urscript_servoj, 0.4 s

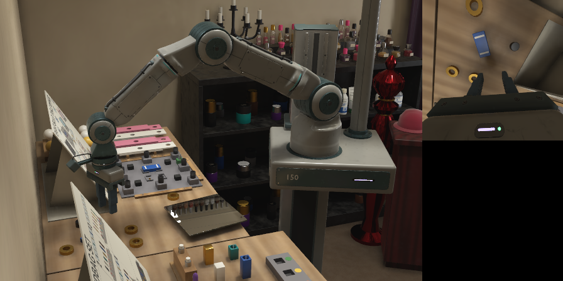R joints 62 56 -5 75 5 49 -28, 320 -568 68, 0 0 -100, -65 -76 0, 42. Torso joints 559. Base. Camera 1555 -168 760, -93 -9 -37, -9 100 0
servoj([1.0905, 0.9735, -0.0834, 1.3137, 0.0858, 0.8564, -0.4901])
rq_move(159)
set_torso([0.559])
set_base([0.000, 0.000, 0.0000])

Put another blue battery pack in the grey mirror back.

servoj([1.0406, 1.1202, -0.0691, 1.0174, 0.0696, 1.0040, -0.4803])
set_base([0.000, 0.000, -0.0005])
